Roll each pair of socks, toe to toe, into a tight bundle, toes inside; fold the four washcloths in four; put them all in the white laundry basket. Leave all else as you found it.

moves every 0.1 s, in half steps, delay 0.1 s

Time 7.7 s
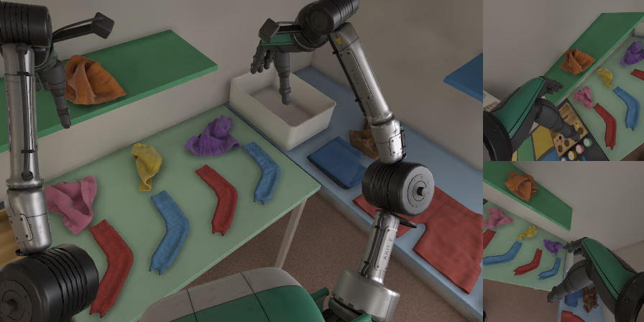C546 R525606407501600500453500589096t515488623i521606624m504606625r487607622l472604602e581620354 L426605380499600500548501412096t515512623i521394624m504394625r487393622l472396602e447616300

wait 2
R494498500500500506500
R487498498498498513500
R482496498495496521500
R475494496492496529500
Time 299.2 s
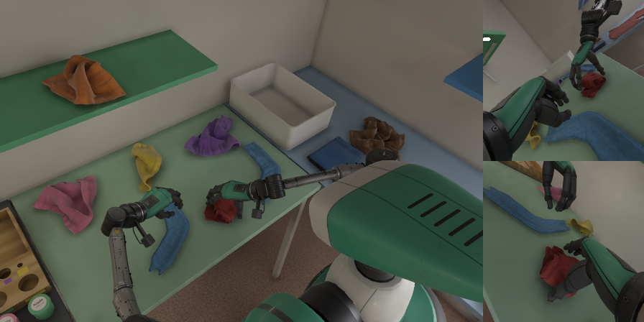C546 R507746428479597507408477532096t515489623i521605625m504605625r487606622l472604603e623692433 L468733415534587537442550435014t515468624i521439625m504438625r487439622l472436609e468697308

hold
hold
Rt500503500i500499500m500497500r500497500l500501500
Rt500503501i500501500m500499500l500498501
Rt500508502i500499500m500498500l500498501
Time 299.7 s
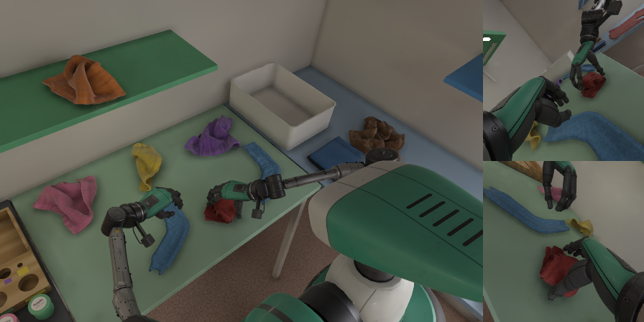C546 R507746428479597507408477532095t515491624i521601626m504602625r487602622l472602604e623691433 L468733415534587537442550435014t515468624i521439625m504438625r487439622l472436609e467697308

Rt500501500
Rt500502500i500502499m500498500
Rt500506501i500501500m500496500
Rt500501499i500503498m500497500r500497500l499500500
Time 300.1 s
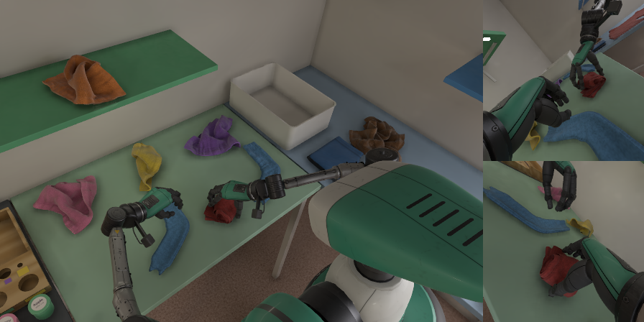C546 R507746428479597507408477532087t515496625i521596627m504600625r487600622l473598606e623691433 L468733415534587537442550435014t515468624i521439625m504438625r487439622l472436609e467697308

Rt500499499
hold
Ri500503498
Rt500502500i500501498m500497500r500497500l500499500
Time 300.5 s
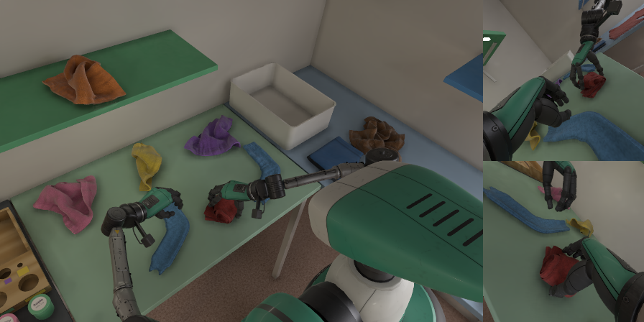C546 R507746428479597507408477532084t515497624i521595627m504597625r487598622l472596607e623691433 L468733415534587537442550435014t515468624i521439625m504438625r487439622l472436609e467697308

Rt500502500i500504498m500499500r500498500l501500500
Rt500507501i500504499m500498500r500498500l500501500
R500498500t500501500i500501499
Ri501500500r500497500l499500500
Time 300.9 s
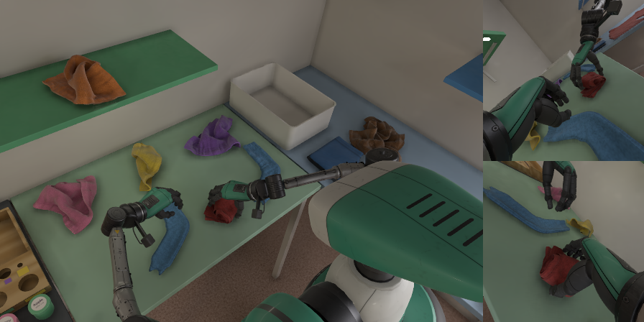C546 R507746428479597507408477532082t515500625i521599626m504595625r487595622l473595607e623691433 L468733415534587537442550435014t515468624i521439625m504438625r487439622l472436609e467697308

Rt500505500i500496500m500498500r500497500l500499501
Rt500512501i500495501m500497500r500497500
Rt500515500i500492501m500496500r500498500l500499500
Rt500511500i500493500m500495500r500497500l500498501
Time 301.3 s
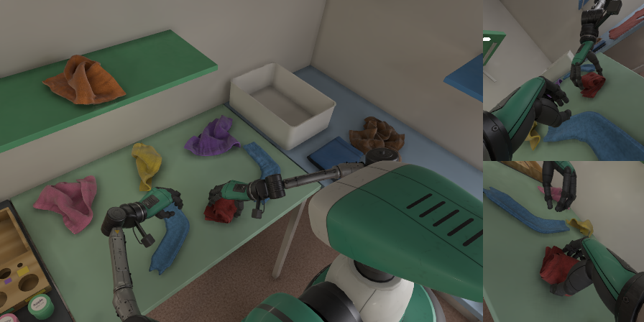C546 R507746428479597507408477532074t515505625i521595626m504593625r487592621l473593608e623691433 L468733415534587537442550435014t515468624i521439625m504438625r487439622l472436609e467697308

Rt500508499i500494500m500495500r500496500l500497501
Rt500506499i500494499m500493500r500493500l500494501
Rt500503499m500494500r500492500l500492501
Rt500500499l499496500
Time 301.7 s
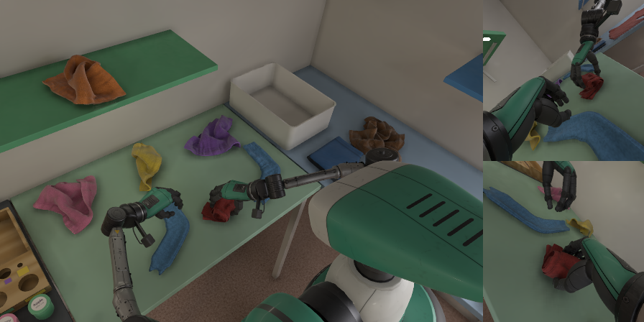C546 R507746428479597507408477532054t515518625i521587626m504587625r488588621l473589609e623691433 L468733415534587537442550435014t515468624i521439625m504438625r487439622l472436609e467697308

R501498499t500497500r500498500l500498500
Rt500493501i500501500m500501500r500502500l500502500
R500498500t500491501m500502500r500504500l500503500
Rl500503500
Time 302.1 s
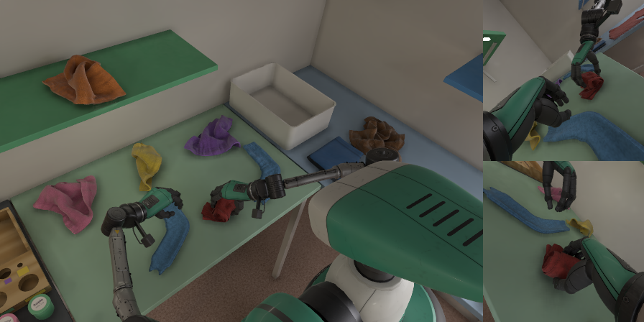C546 R508746428479597507408477532053t515516624i521584626m504583625r488583621l472585609e623691433 L468733415534587537442550435014t515468624i521439625m504438625r487439622l472436609e467697308

hold
Rt500501499i500498499m500498500r500498500l500498500
R500498500t500503500i500499500m500499500r500494500l500494500
Rt500509499i500496500m500497500r500494500
Rt500515499i500493500m500495500r500494500l500495500
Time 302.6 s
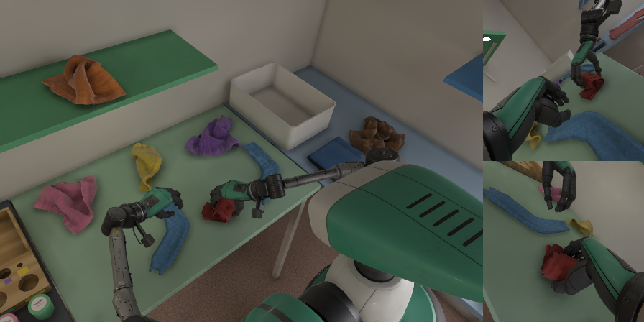C546 R507746428479597507408477532058t515511624i521584625m504584625r488584621l472585609e623691433 L468733415534587537442550435014t515468624i521439625m504438625r487439622l472436609e467697308

Rl500497500
R501498499t501511498i500492499m500494499r500495500l500495500
Rt500506499i500494499m500494499r500493500l500493500
R500498500t500501500i500496500r500493500l500494500
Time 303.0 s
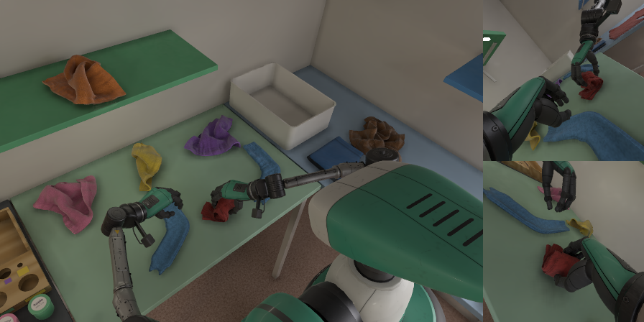C546 R507745428479597507408477532037t516525623i521576625m505578625r488577622l472579609e623691433 L468733415534587537442550435014t515468624i521439625m504438625r487439622l472436609e467697308

R500498500t500501500i500497500m500496500r500495500l500495500
R500496500m500497500r500496500l500496500
Rt500502500i500497500m500497500
Rt500507499i500495500m500496500r500498500l500498500
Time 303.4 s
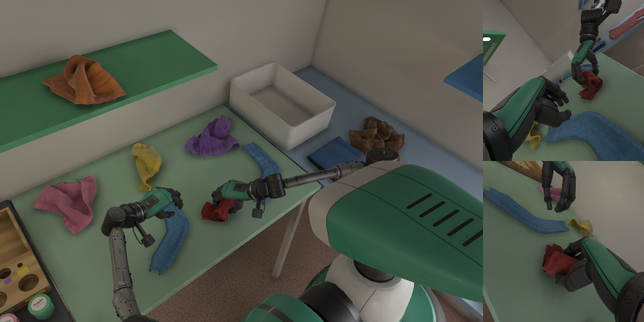C546 R507745428479597507408477532029t516527623i521571625m505573624r488570622l472572609e623691433 L468733415534587537442550435014t515468624i521439625m504438625r487439622l472436609e467697308

R500498500t500508499r500498500l500498500
Rt500505499m500497500r500497500l500497500
Rt500501500m499497500r500496500l500496500
Rt500497501
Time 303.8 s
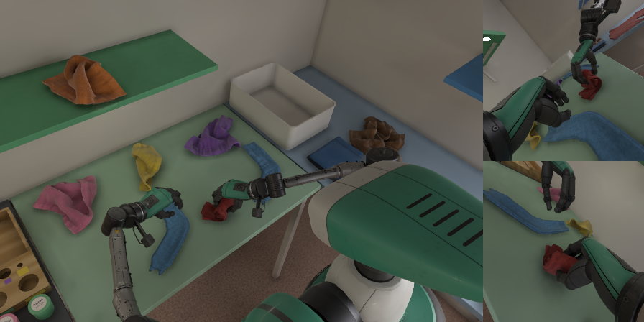C546 R507745428479597507408477532019t516534622i521567625m505569624r488567622l472569609e623691433 L468733415534587537442550435014t515468624i521439625m504438625r487439622l472436609e467697308

Rt500496501r500497500l501498500
Rl501498500
Rt500498501m500500501
Rt499498501i500501501l500499500
hold
Rr500499500l500499500
Rt500501500i500499500m500499500r500498500l500498500
R500498500500500497500t500501500r500499500l500499500
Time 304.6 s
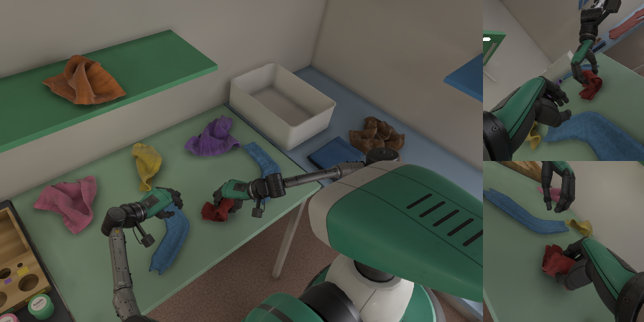C546 R507745428479597507408477532024t515528624i521568626m504567625r488563622l473565609e623691433 L468733415534587537442550435014t515468624i521439625m504438625r487439622l472436609e467697308

R497498500499500493500i500498500r500503500l500503500
R497496500496500490500t500503500i500497500m500499500r500499500l500501500
R496496501495500488500t501508498i500495498m500497499l500498500
R494496503496500484500t501514497i500492498m500496499r500496500
